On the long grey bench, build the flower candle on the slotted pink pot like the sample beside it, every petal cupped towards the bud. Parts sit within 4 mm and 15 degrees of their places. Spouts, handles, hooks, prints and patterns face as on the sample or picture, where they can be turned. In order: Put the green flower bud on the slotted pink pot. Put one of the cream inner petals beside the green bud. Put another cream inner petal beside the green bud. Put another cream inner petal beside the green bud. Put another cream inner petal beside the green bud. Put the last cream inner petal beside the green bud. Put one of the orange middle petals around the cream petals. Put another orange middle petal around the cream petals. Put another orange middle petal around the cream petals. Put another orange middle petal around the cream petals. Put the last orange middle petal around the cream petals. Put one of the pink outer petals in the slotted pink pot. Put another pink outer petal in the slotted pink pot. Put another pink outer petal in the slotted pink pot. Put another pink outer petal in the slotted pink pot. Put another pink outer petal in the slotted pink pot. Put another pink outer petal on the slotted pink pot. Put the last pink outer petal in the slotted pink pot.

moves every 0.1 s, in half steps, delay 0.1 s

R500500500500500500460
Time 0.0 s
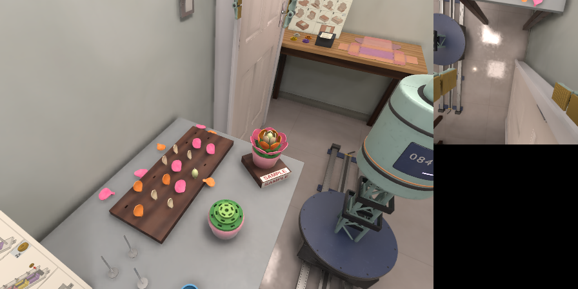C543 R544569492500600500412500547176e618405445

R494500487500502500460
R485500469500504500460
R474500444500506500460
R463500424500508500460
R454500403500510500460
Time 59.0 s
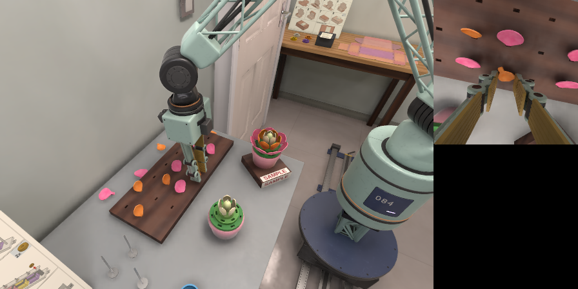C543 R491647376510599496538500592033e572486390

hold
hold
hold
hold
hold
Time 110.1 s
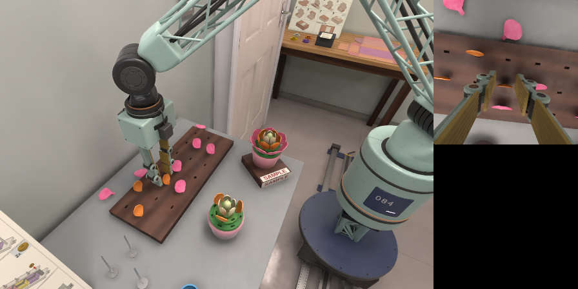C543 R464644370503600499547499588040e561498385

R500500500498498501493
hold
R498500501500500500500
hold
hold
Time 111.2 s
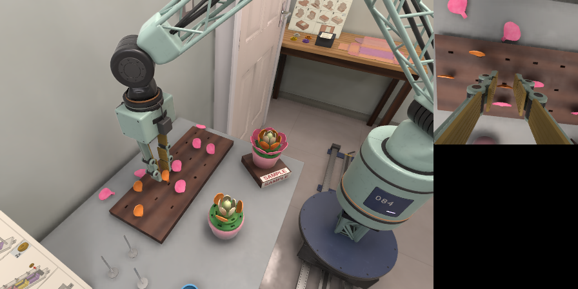C543 R463637370503600499548500588033e563496386

R537450485498542501500
R566462474497554500500
R590466465497560500500
R605470460496564498500
R608474458496562498500
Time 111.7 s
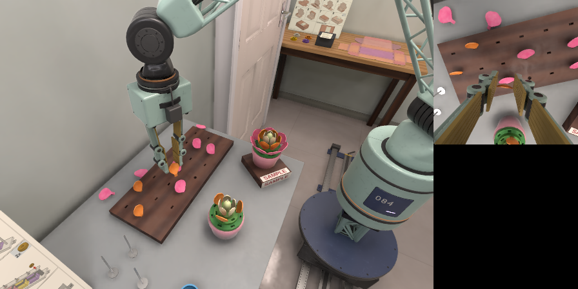C543 R476625365500600497579502561033e577482386

R606478459495562497500
R608476458493562495500
R605480457495564494500
R601484458494562492500
R589492463494558492500
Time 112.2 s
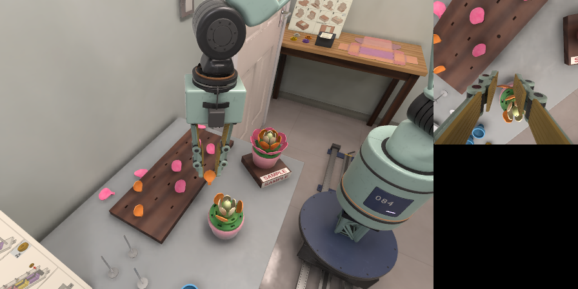C543 R507618353496600493600504501033e605464383

R568502472495552494500
R537522479495542494500
R513540487495530494500
R496544493496516495500
R498532494
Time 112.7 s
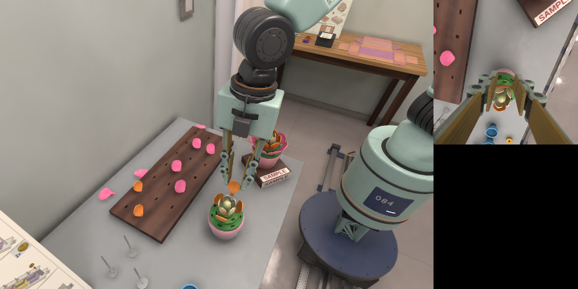C543 R519623348496599490593501463033e608463381

R497516497
R499506498499500498500
hold
R500500500500500500500
hold
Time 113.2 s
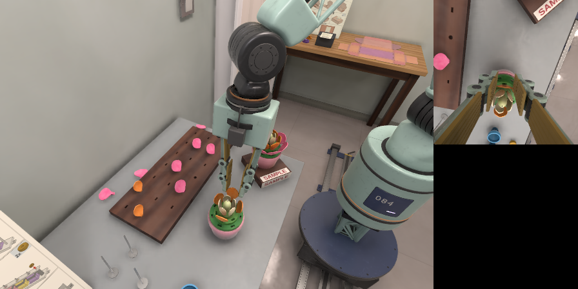C543 R518626347497599490592499462033e606464381

hold
R500504500
R500510497
R500514497
R500512497502500499500
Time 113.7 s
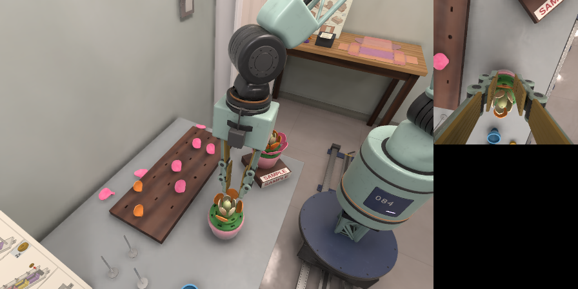C543 R518627347496599490592499462033e605464381

R497508497506500498500
R497506497507500496500
R497504497507500496500
R497502497507500496500
hold
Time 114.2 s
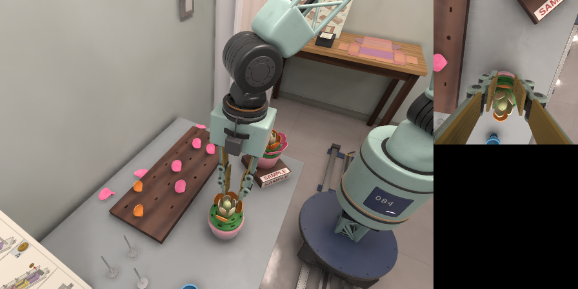C543 R518629346499600496592499462033e602466377

hold
hold
hold
R500500500500500500506
hold
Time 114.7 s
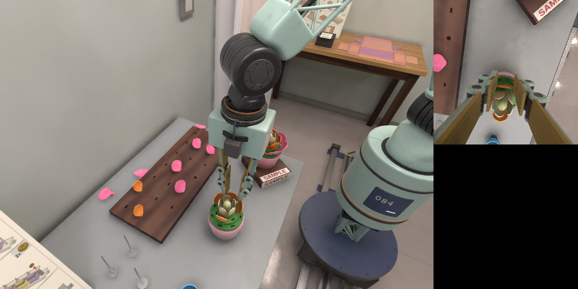C543 R518629346500600496592499462033e602467377

hold
hold
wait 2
R500488503
R502472506
R505452509500492500500
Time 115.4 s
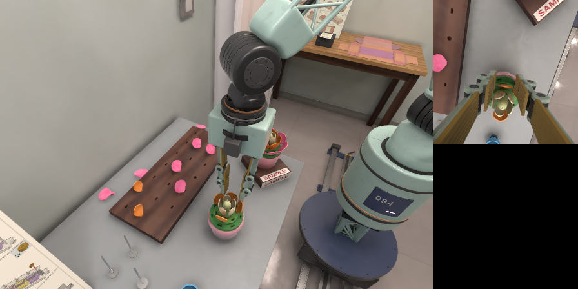C543 R518628346500600496592499462039e602466377

R502444512500480500500
R478460508501468502500
R450486502502458499500
R418508495502448499500
R396518493502444499500
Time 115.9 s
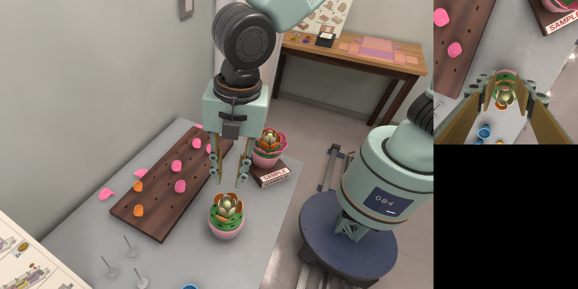C543 R512618347500600497599499487039e605464379

R382524489501442502500
R379530488500442503500
R379530488500442503500
R377530490500444503500
R378530487498444504500
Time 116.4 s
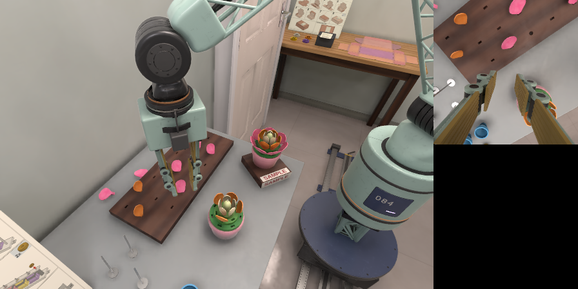C543 R481624345504600498592497539039e581481375

R382532489497444505500
R387532489498442507500
R399532490499444506500
R427528490498450504500
R455530496498458504500
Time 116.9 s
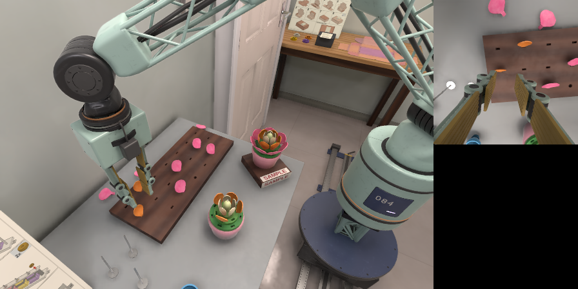C543 R453631342505600499561498579039e558505371

R480528498498472507500
R494524499499486506500
R500516500
hold
R500500500498500501500
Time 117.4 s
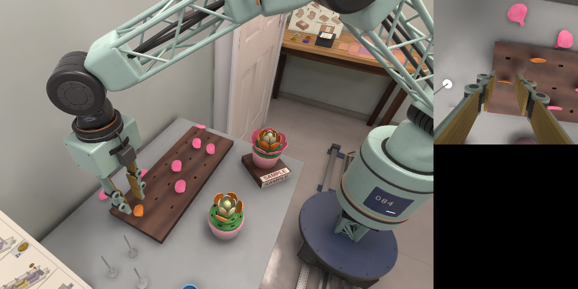C543 R449637341503600499546499589039e554512370

hold
hold
R500508500
R500516500
R500526500
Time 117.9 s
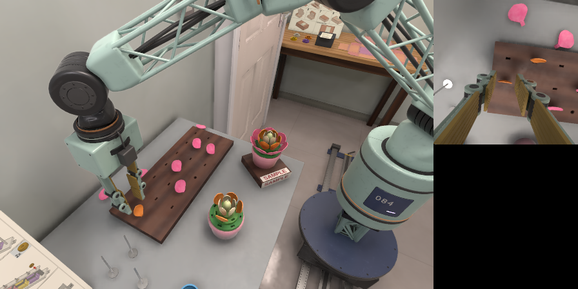C543 R449638341503600499546500589039e554511370

R500530500
R500526500
R500516500
R500506500
hold
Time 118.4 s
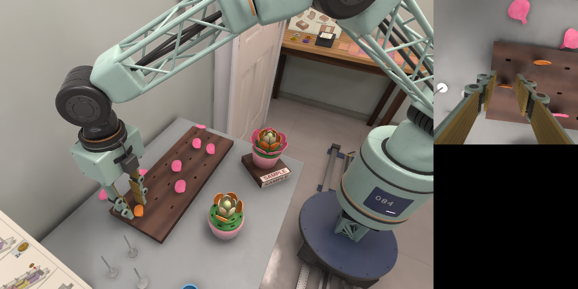C543 R449644341503600499546500589039e552514370

hold
R500500500500502500494
hold
R500500500500500500500
hold
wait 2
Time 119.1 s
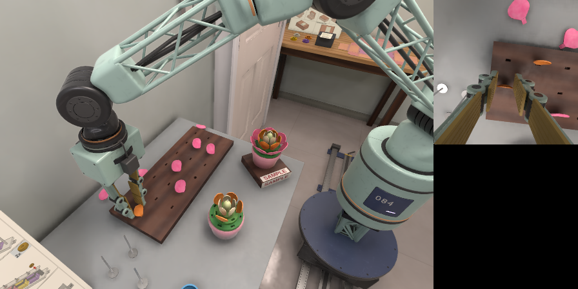C543 R449644341503600499546500589033e552514370

R498488501
R498476501500498500500
R506470501500492500500
R520476496500484497500
R549476490500476497500
R579470486500472497500
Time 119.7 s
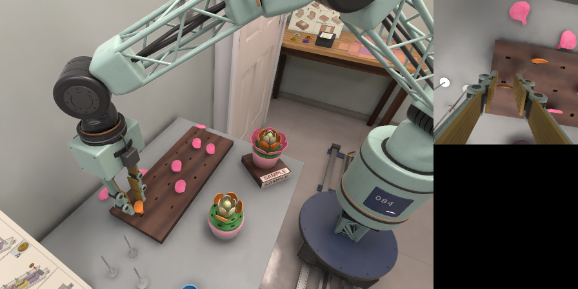C543 R452638341504600499539500592033e556508370

R606460480500470497500
R617460478501470494500
R621460477501468492500
R620460479501468492500
R610464479501470492500
